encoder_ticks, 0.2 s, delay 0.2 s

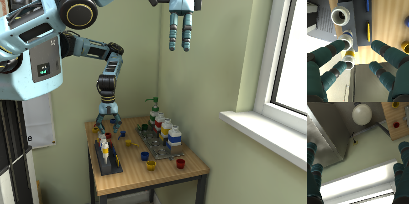R joints 123 -6 -131 15 -40 111 109, 577 -114 601, 0 0 -100, 0 100 0, 112, tips 19 -66 131, 19 66 131, -19 66 131, -19 -66 131. L joints 76 54 -109 135 -119 76 104, 294 155 194, 0 1 -100, 95 31 0, 36, tips 19 26 131, 19 -26 131, -19 -26 131, -19 26 131. Torso joints 872. Base. Camera 553 -787 642, -6 95 -31, 100 7 4
3447,1980,561,2223,1590,3316,3286,112,19,-66,131,19,66,131,-19,66,131,-19,-66,131,2907,2658,809,3581,697,2909,3236,36,19,26,131,19,-26,131,-19,-26,131,-19,26,131,872,0,0,2048

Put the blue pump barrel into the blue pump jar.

3447,1980,561,2222,1591,3316,3286,112,19,-66,131,19,66,131,-19,66,131,-19,-66,131,2879,2603,822,3594,675,2936,3371,37,19,27,131,19,-26,132,-19,-26,131,-19,26,131,872,0,0,2048
